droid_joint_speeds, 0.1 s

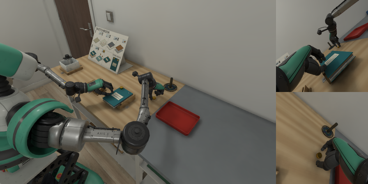R joints 74 67 -56 94 55 -70 44, 615 -403 23, 0 0 -100, 94 -33 0, 25, tips 15 19 125, 15 74 125, 6 44 74, -10 40 66, -21 39 59. L joints 104 23 -105 120 -2 -54 98, 479 -161 69, 49 -45 -75, -56 51 -66, 12, tips 15 -34 124, 24 -61 125, 6 -60 125, -10 -40 66, -22 -39 60. Torso joints 168. Base. Camera -67 -630 638, 69 35 -63, 44 -90 -1

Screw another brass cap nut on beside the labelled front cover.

[-0.05, 0.01, -0.01, 0.00, -0.02, 0.05, 0.02, 0.75, 0.000, 0.000, 0.000, 0.000, 0.000, 0.000, 0.000, 0.000, 0.000, 0.000, 0.000, 0.000, 0.000, 0.000, 0.000, 0.00, 0.00, 0.00, 0.00, 0.00, 0.00, 0.00, 0.62, 0.000, 0.000, 0.000, 0.000, 0.000, 0.000, 0.000, 0.000, 0.000, 0.000, 0.000, 0.000, 0.000, 0.000, 0.000, 0.000, 0.000, 0.000, 0.00]
